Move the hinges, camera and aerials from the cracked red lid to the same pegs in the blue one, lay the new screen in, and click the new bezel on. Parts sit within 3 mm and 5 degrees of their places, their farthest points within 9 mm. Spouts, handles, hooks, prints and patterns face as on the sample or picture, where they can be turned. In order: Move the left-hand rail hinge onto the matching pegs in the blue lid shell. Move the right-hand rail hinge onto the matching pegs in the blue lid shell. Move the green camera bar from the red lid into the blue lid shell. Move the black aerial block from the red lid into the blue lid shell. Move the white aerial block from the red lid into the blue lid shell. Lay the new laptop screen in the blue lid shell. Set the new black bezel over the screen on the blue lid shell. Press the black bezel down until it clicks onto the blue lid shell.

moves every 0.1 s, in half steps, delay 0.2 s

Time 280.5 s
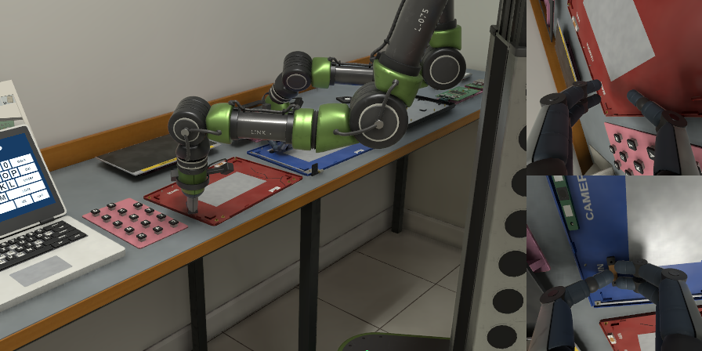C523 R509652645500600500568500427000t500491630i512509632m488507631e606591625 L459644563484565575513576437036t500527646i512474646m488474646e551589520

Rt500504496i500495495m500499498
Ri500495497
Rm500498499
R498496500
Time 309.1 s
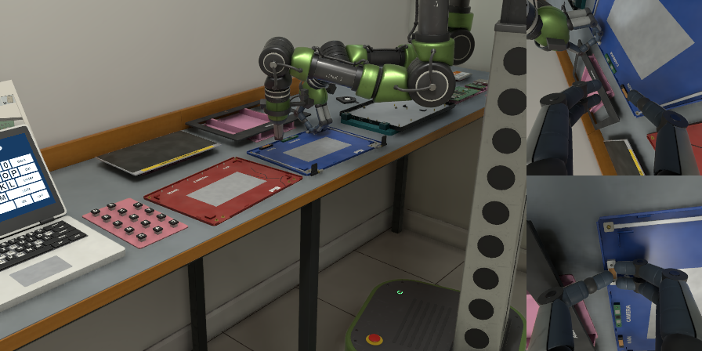C523 R535653682499600501569502428002t500490627i512509630m488509630e630592692 L511631637508564576493577436036t500528645i512474646m488474646e592592593

R502494500m500501500
R502488500t500498502
R502478500t500498502
R502468500t500500501i500501500m500501500
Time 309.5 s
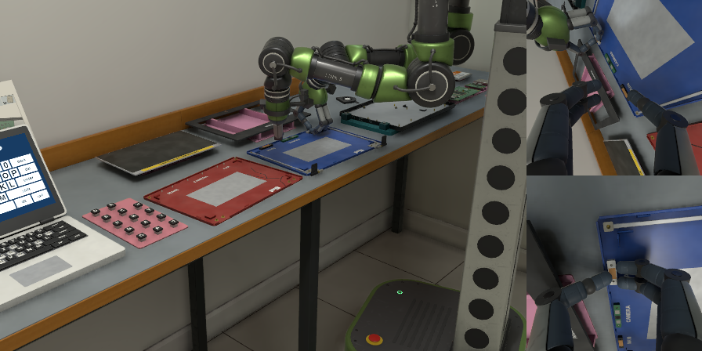C523 R535652682499600501570501428006t500488627i512511630m488511630e630592692 L511631637508564576493577436036t500528645i512474646m488474646e592592593

R502462500
R502464500t500500501m500501500
R502472500
R502482500m500501500
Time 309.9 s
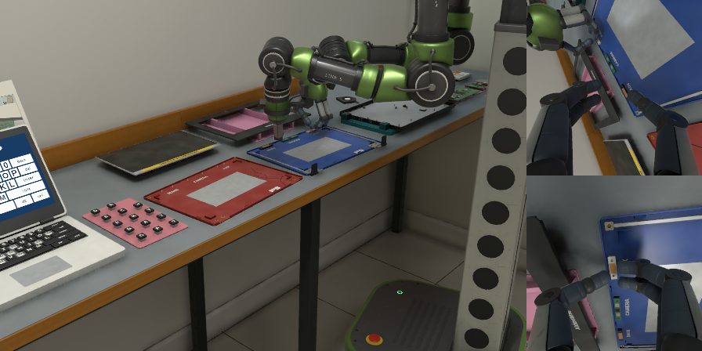C523 R535648682499600501570501428007t500487629i512512630m488511630e631592692 L511631637508564576493577436036t500528645i512474646m488474646e592592593

hold
hold
hold
hold
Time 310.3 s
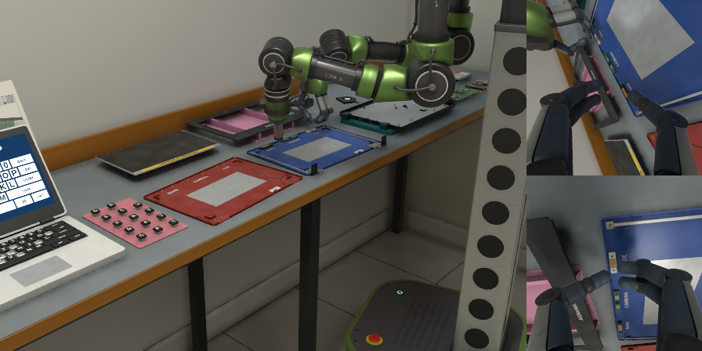C523 R535645682499600501570501428008t500487630i512512630m488512630e631592692 L511631637508564576493577436036t500528645i512474646m488474646e592592593

L483500492500492500500t500492500i500508500m500508500
L464502483498482500500t500499500i500501500m500501500
L439502472498470500500t500495499i500504499m500504499
L420504464498462500500t500496500i500505500m500505500
L409504459498456498500i500504500m500504500
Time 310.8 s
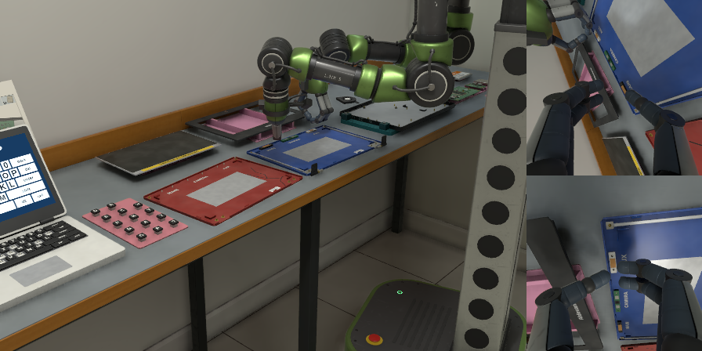C523 R535645682499600501570501428008t500487630i512512630m488512630e631592692 L508631635504565576497576436029t500524645i512477647m488477647e590592593

L405504457498454498500t500497501i500504501m500504501
L403504457496452498500t500500501i500501500m500501500
L401504458496452500500t500496499i500503499m500503499
L403504457496452500500t500497500i500502500m500502500
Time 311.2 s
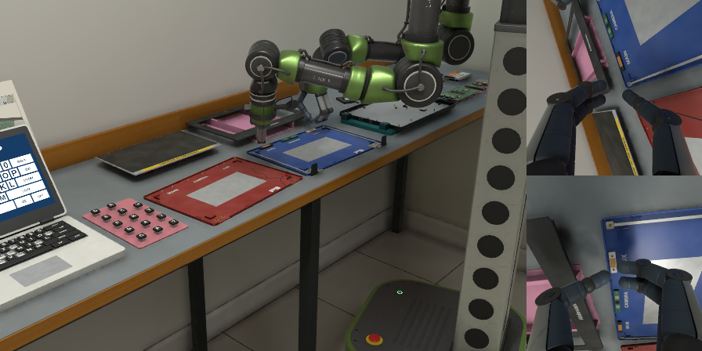C523 R535645682499600501570501428008t500487630i512512630m488512630e631592692 L493632629487565575513576436021t500520646i512482647m488482647e582592594

L403506455498452500500t500496499i500502500m500502500
L401506458498454500500t500495498i500504499m500504499
L401506458498454500500t500501500i500501500m500501500
L401504458498454502500t500502501
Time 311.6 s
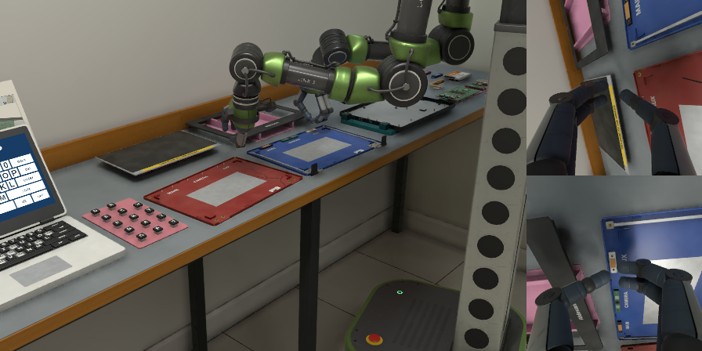C523 R535645682499600501570501428008t500487630i512512630m488512630e631592692 L476633622469567568530575440015t500516645i512484646m488484646e573592594

L405506459498454502500
L422512466498460502500
L443518476498468500500i500499500m500499500
L466518485500478500500
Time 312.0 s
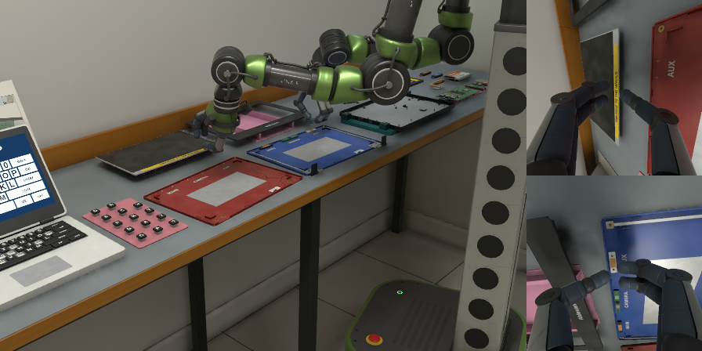C523 R535645682499600501570501428008t500487630i512512630m488512630e631592692 L460634615452567557543574449015t500517645i512485646m488485646e564590594

L485514493
hold
hold
hold
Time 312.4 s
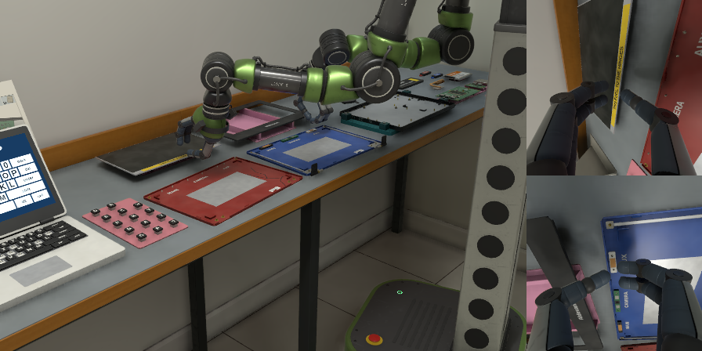C523 R535645682499600501570501428008t500487630i512512630m488512630e631592692 L454637612446567551549574454016t500517646i512484646m488484646e562590594

L496518504
L491536511
L484548518
L478546522498500502500
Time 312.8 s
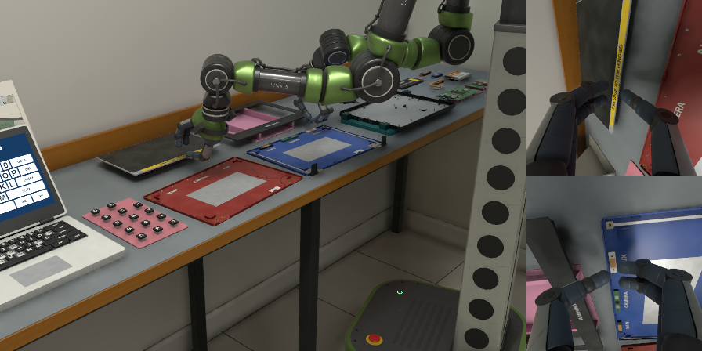C523 R535645682499600501570501428008t500487630i512512630m488512630e631592692 L453640613446567551549574455016t500517646i512484646m488484646e561589594

L474532525
L473518527
L473506529
L475502527
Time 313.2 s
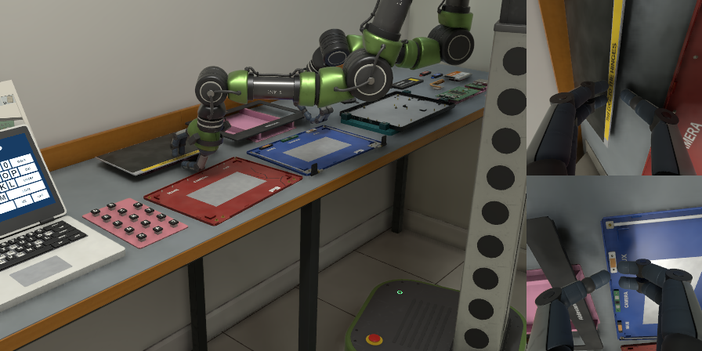C523 R535645682499600501570501428008t500487630i512512630m488512630e631592692 L448646616445567551549574454016t500517646i512484646m488484646e557588595

L480498520500500500500
L489498513
hold
hold
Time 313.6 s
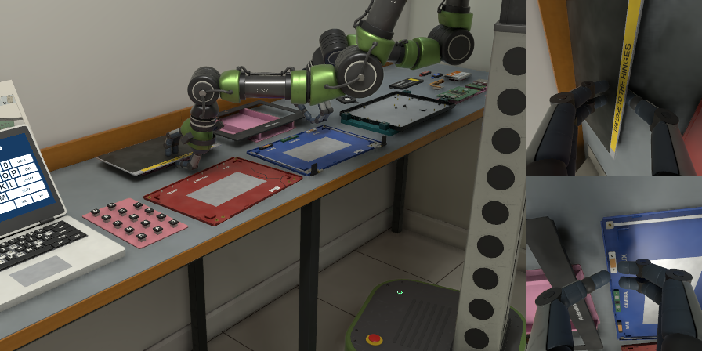C523 R535645682499600501570501428008t500487630i512512630m488512630e631592692 L445647620445567551549574454016t500517646i512484646m488484646e553587596

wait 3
L502496500t500496500i500504500m500504500
L502494500t500495500
Lt500495500i500504500m500504500
L502494500t500500499i500501500m500502500
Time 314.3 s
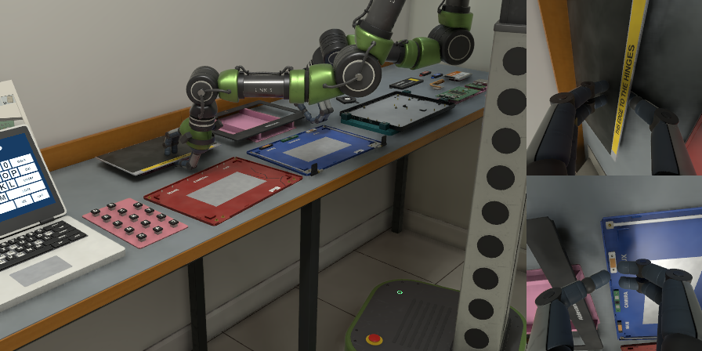C523 R535645682499600501570501428008t500487630i512512630m488512630e631592692 L445646620446567551549574454013t500516646i512485646m488485646e552587596

L502494500t500488494i500509496m500509496
L502490500t500477487i500518491m500518491
L504480500502500502500t500469481i500525487m500525487
L506468499504500504500t500473484
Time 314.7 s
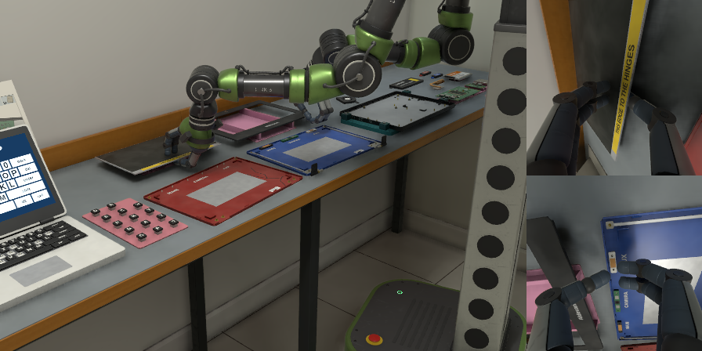C523 R535645682499600501570501428008t500487630i512512630m488512630e631592692 L444646620445567551549575454008t500513644i512487646m488487646e553587596

L506456499507500505500i500526487m500526487
L504448500507502507500t500477486
L498438504507502509500
L493430509509502509500
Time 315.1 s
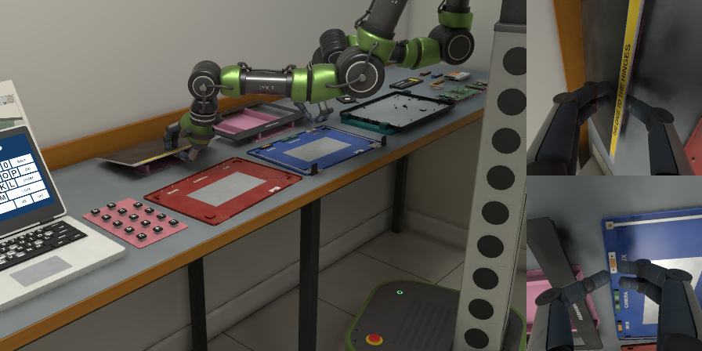C523 R535645682499600501570501428008t500487630i512512630m488512630e631592692 L445640620443563553546578457001t500507642i512489646m488489646e555588595

L485422516509500511500
L480420520511500511500t500480489
L478420524511500511500
L476420524509500511500t500483491i500523487m500524487
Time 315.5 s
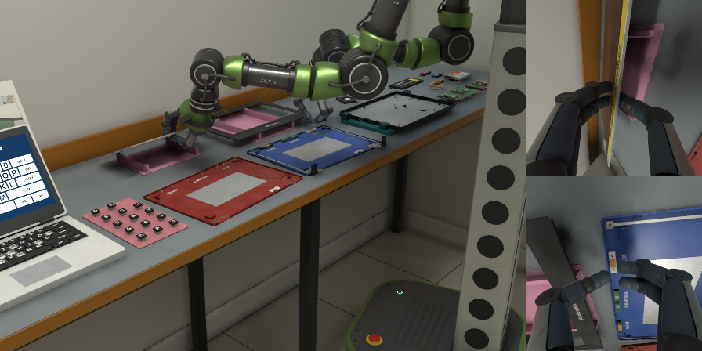C523 R535645682499600501570501428008t500487630i512512630m488512630e631592692 L443629622440557556541582461000t500505640i512490645m488490645e555588595

L478418524507500507500
L482418520505500506500t500485493i500524486m500525486
L486420518
L489428515t500487494i500525486m500525485
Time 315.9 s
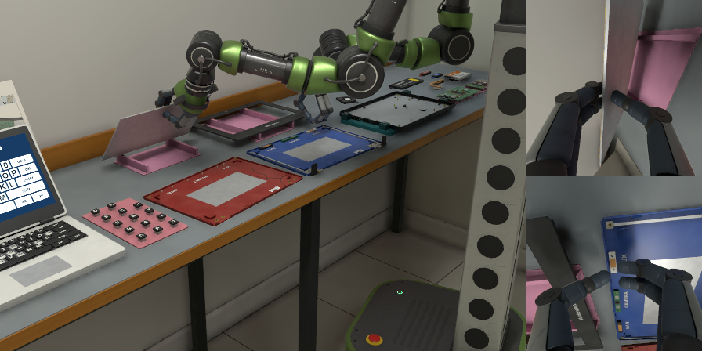C523 R535645682499600501570501428008t500487630i512512630m488512630e631592692 L439617626437551559537586465000t500502639i512490645m488490646e552587595

L493448511
L497466506
Lt500487495i500525485
hold
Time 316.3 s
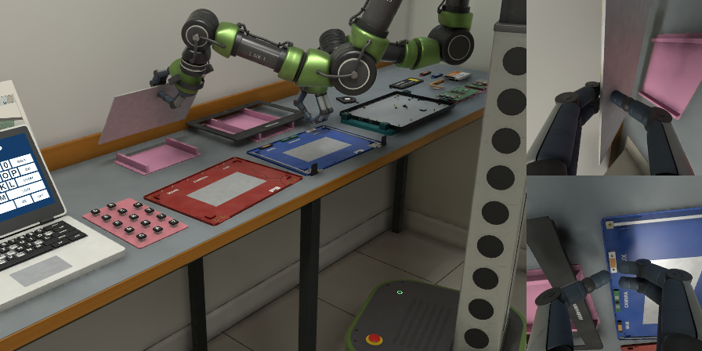C523 R535645682499600501570501428008t500487630i512512630m488512630e631592692 L437607628437550559536587465000t500502639i512490646m488490646e549585596

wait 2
Lt500488495m500526484
R502492502e500492500 L502490502e498492500
R502480502e500480500 L502478502e498480500
R502462502e500464500 L502462502t500489496i500526484e498464500
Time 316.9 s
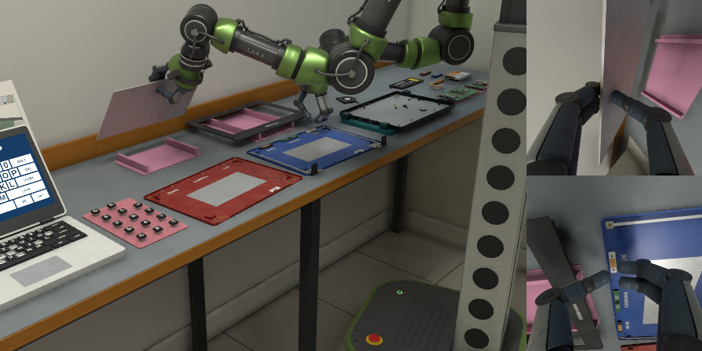C523 R535645682499600501570501428008t500487630i512512630m488512630e631592692 L437605628437550559536587466000t500503640i512490646m488490646e549585596

R504448500e500452500 L504446500e498452500
R504434500e500446500 L504432500e496444500
R504432500e498444500 L504430500e496442500
R502434500e498444500 L502434500m500527483e496442500
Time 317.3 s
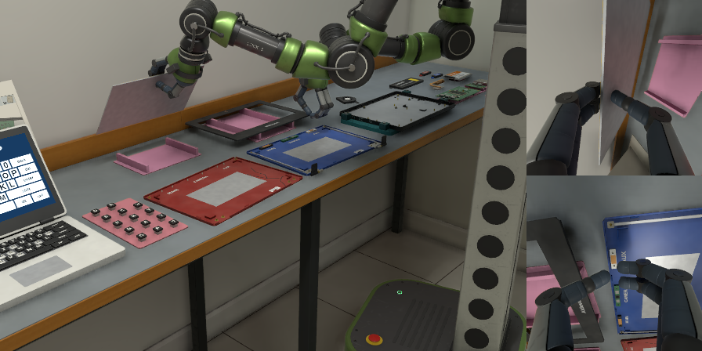C523 R535639682499600501569501428008t500487630i512512630m488512630e631586692 L436599628437550559536587466000t500503640i512490646m488490646e548579596

R502440500e498444500 L502440502t500490497e498442500
R502442502e498444500 L502442502e498442500
R502444502e498444500 L502442502e498442500
R502446502e500444500 L504442500e500444500
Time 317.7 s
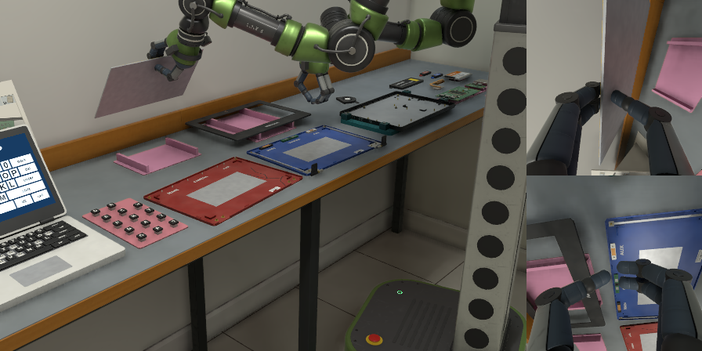C523 R535628682499600501570501428008t500487630i512512630m488512630e631577692 L436589628437550559536587466000t500503640i512490646m488490646e548569596

R502446500e498444500 L504442500e498444500
R502446500e500444500 L504442500t500490497i500527483m500527482e500444500
R502442500e498444500 L502442502e498444500
R502444502e500444500 L502444502e498444500
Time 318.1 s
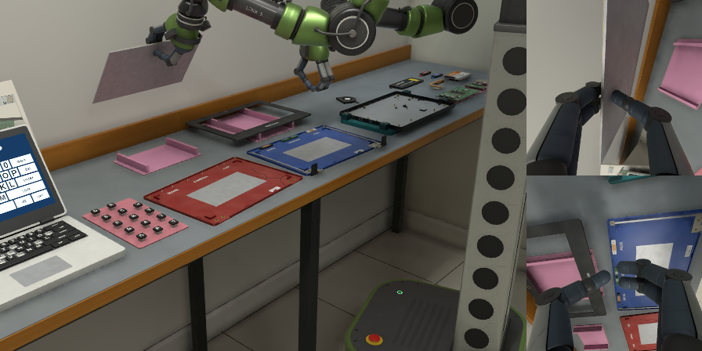C523 R535620682499600501570501428008t500487630i512512630m488512630e631568692 L436580628437550559536587466000t500503640i512490646m488490646e548561596

R502452502e500444500 L502450502e500444500
R502466502e500452500 L504464500e502454500
hold
L504490500
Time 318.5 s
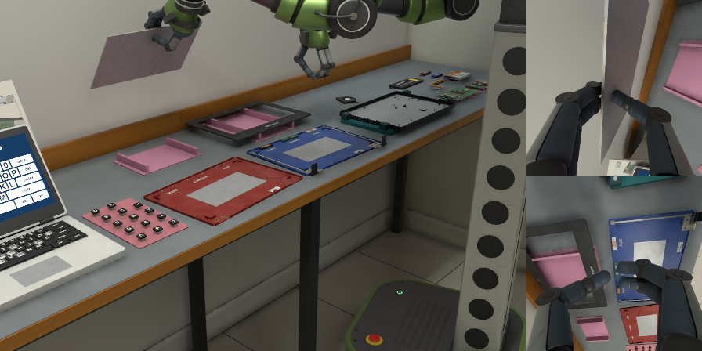C523 R535611682499600501570501428008t500487630i512512630m488512630e631559692 L436572628437550559536587466000t500503640i512490646m488490646e548552596

R504496500
hold
hold
Li500527482m500528481
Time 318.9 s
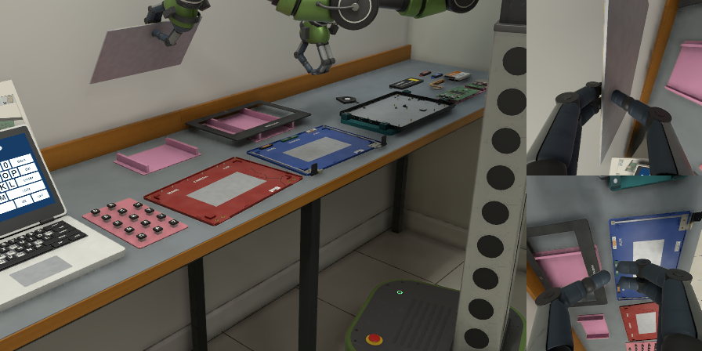C523 R535610682499600501570501428008t500487630i512512630m488512630e631557692 L436571628437550559536587466000t500503640i512490646m488490646e549550596

L506496501
R505498508 L522504504
R510500515 L545514510
R515500527 L576528517
R520500534 L601538520500502500500
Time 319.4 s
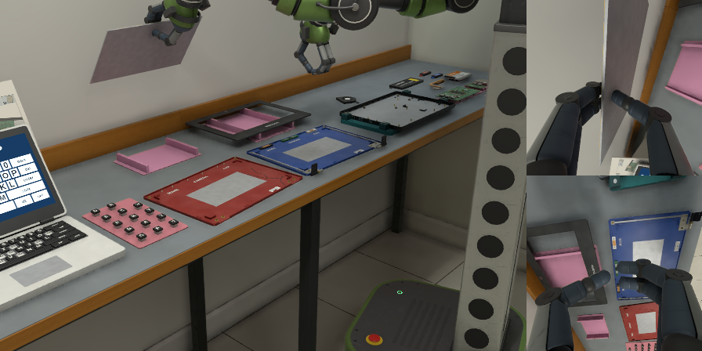C523 R535610682499600501570501428008t500487630i512512630m488512630e631557692 L438571628437550559536587466000t500503640i512490646m488491646e551551596

R522500544 L619544522
R527502552 L625548526i500528481m500528480
R530504557 L627548525500502502500
R530504559 L627550525
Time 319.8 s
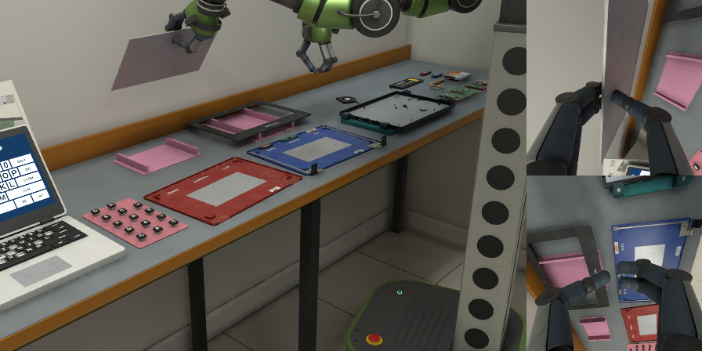C523 R537610688499600501570501428008t500487630i512512630m488512630e635557693 L453577631437550560536586465000t500503640i512491646m488491646e568556596

R530504559 L627550523502504500500
R528502559 L627550523
R530502559 L627550523
R530504557 L627550523
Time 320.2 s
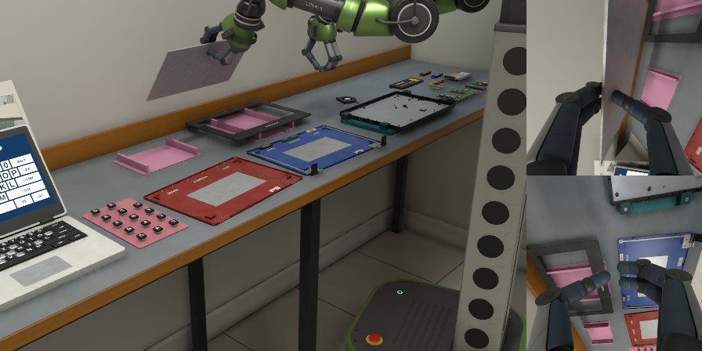C523 R542611697499600501570501428008t500487630i512512630m488512630e641557693 L473586635438550560536587465000t500503641i512491646m488491646e588557593

R530504557 L627550523500502500500
R530504557 L625550524
R530504559 L627550523
R530504559 L625550524502504502500
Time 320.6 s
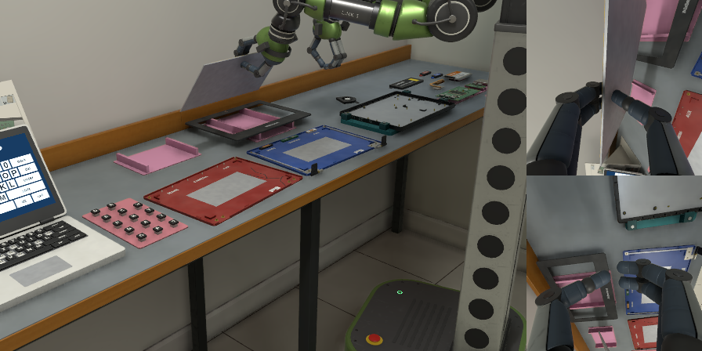C523 R546612707499600501570501428008t500487630i512512630m488512630e646557692 L493594639439550561536587465000t500504641i512491646m488491645e606555587

R528502558 L627550523
R528502558 L627550521
R527502554 L627550521500502500500
R525502550 L625550522
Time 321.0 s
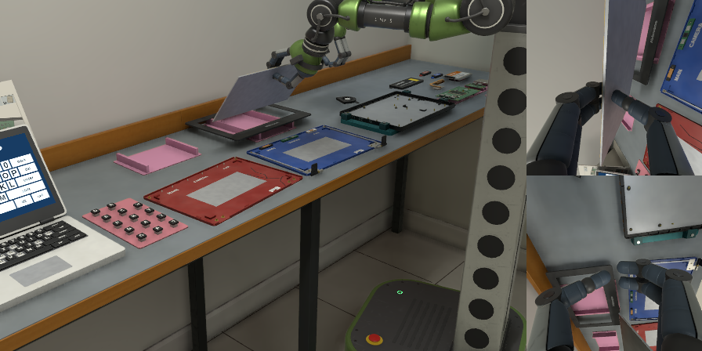C523 R551612716499600501570501428008t500487630i512512630m488512630e649556690 L513603644439550562535587465000t500504641i512491646m488491645e619549576

R520502540 L606550518500502500500
R515502531 L582550514
R510502521 L549538509
R507502513 L527526505
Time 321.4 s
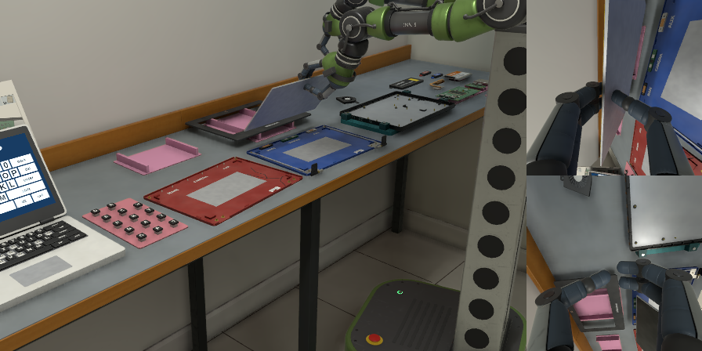C523 R555613724499600501570501428008t500487630i512512630m488512630e650556688 L532611647439550562534587464000t500504641i512491646m488491645e617544559

R505500508
L504504502500502500500
hold
hold
